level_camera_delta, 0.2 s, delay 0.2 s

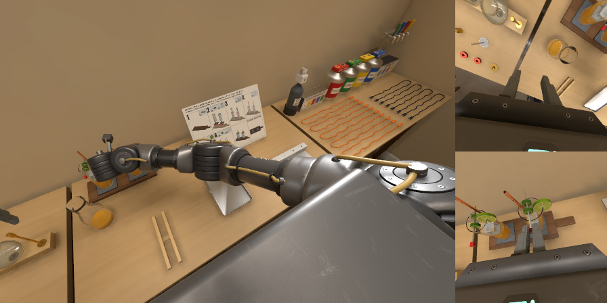R -422 560 406, -36 70 61, 86 0 50, 8. L -568 454 122, 0 100 0, 70 0 71, 42. Base. Head -30 51. Camera 748, 0 78 63, 100 0 0

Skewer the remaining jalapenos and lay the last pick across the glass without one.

R500513499500500500492 L500500500
